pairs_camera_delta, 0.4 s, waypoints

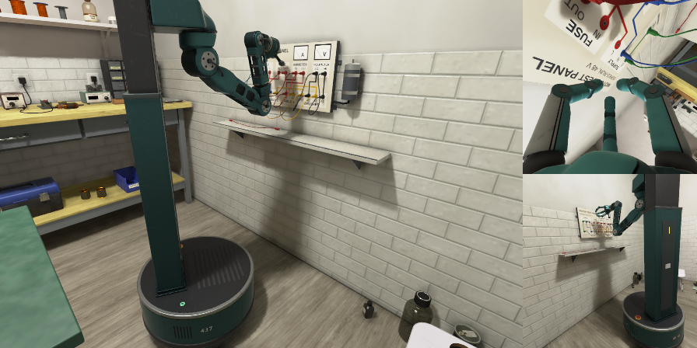R 30 -588 1326, -4 -12 99, -99 17 -2, 25, tips 0 -21 152, 18 10 153, -18 10 152. Base. Camera 1133, 1 -93 -37

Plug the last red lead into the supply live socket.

position x=-71 y=-29 z=+55 rotation rx=+14.8 ry=-13.8 rz=+32.1 grip=-1 thumb thumb_x=+0 thumb_y=+0 thumb_z=+0 index index_x=+0 index_y=+0 index_z=+0 middle middle_x=+0 middle_y=+0 middle_z=+0
